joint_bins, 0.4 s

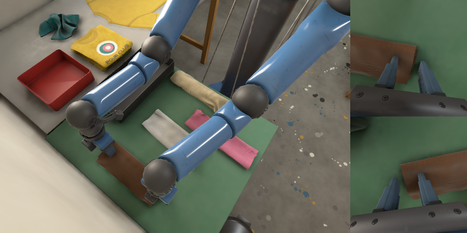R joints -3 53 50 2 -100 4, 719 -172 819, 5 4 -100, 0 100 4, 39. L joints -12 56 43 2 -96 13, 719 69 819, 5 -4 -100, 0 100 -4, 42. Torso joints 534. Base. Camera 763 158 1503, -38 -28 -88, -60 80 1

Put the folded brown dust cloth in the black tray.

128 127 126 129 131 128 96 127 129 123 128 131 128 103 128 128 128 128
